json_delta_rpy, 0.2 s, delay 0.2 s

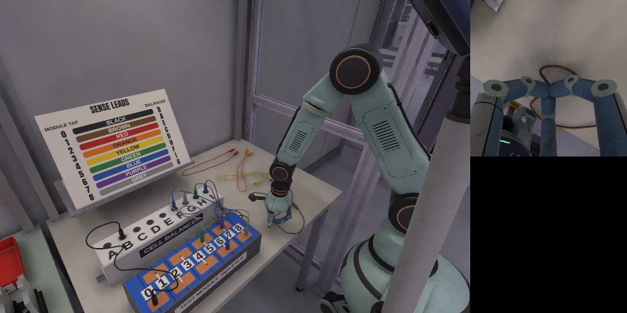R 321 94 31, 0 -1 -100, 22 -98 1, 1, tips 0 -7 134, 8 5 133, -8 4 134. Base. Camera -48 664 742, 60 -59 -54, -68 -73 3

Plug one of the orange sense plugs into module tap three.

{"arm": {"thumb": {"thumb_x": 0.0, "thumb_y": -12.0, "thumb_z": 6.5}, "index": {"index_x": 5.7, "index_y": 3.8, "index_z": 7.1}, "middle": {"middle_x": -7.0, "middle_y": 4.7, "middle_z": 7.8}}}
